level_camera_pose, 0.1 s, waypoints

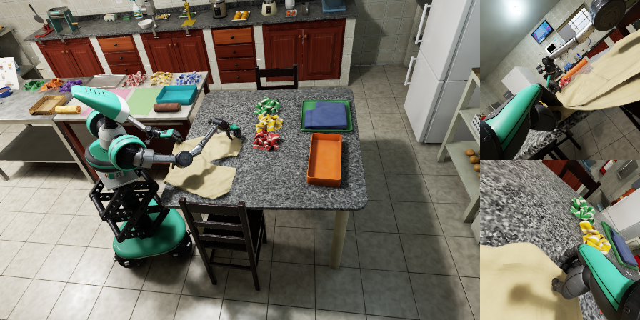R -218 1313 1652, 4 100 -4, 57 0 82, 24, tips 15 31 123, 21 69 125, 4 71 125, -13 69 121, -28 71 109. L -586 1303 1639, 64 76 -11, -74 65 19, 0, tips 9 -52 119, 20 -53 124, 2 -62 128, -13 -50 122, -28 -52 109. Base. Camera 2109, -9 68 73, 99 13 0
R446828663504600496557500582024t500500500i500500500m500500500r500500500l500500500 L353826660564576489426565519000t500500500i500500500m500500500r500500500l500500500 B500500500

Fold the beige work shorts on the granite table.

R446828663504600496557501582037t500486502i500501501r500502500l500501501 L354826660564576490426565519000t510480488i500518491m502517492l500499500
